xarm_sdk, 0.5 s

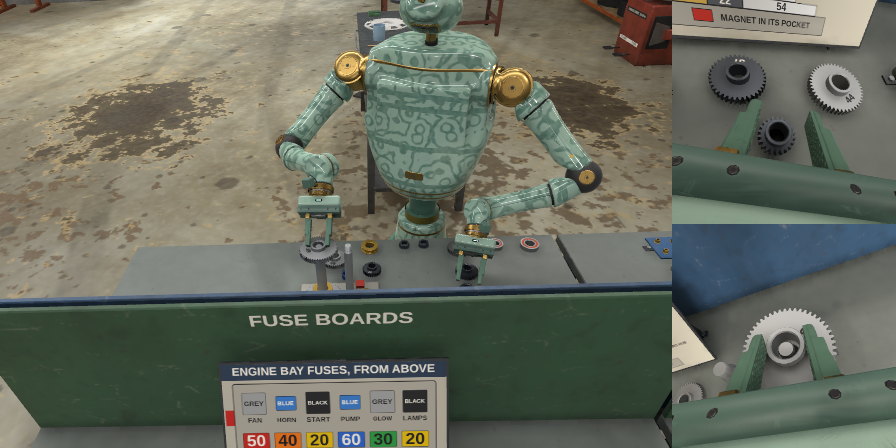R 569 -134 239, 78 26 -57, 30 -95 -3, 40. L 373 235 59, 81 7 -58, 10 -99 2, 47. Base. Camera 1419 330 1018, -72 -35 -60, -40 92 -5
right.set_servo_cartesian([568.8, -134.0, 239.0, -177.0, -55.0, 14.9])
right.set_gripper_position(307)
left.set_servo_cartesian([373.3, 234.8, 58.7, 178.1, -54.8, 7.4])
left.set_gripper_position(367)
base.move(0.0, 0.0, 0.0)

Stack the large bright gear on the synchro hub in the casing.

right.set_servo_cartesian([567.4, -133.6, 143.2, -177.0, -55.3, 14.4])
right.set_gripper_position(0)
left.set_servo_cartesian([372.4, 234.7, 59.1, 178.1, -54.9, 7.4])
base.move(0.1, -0.1, 0.0)
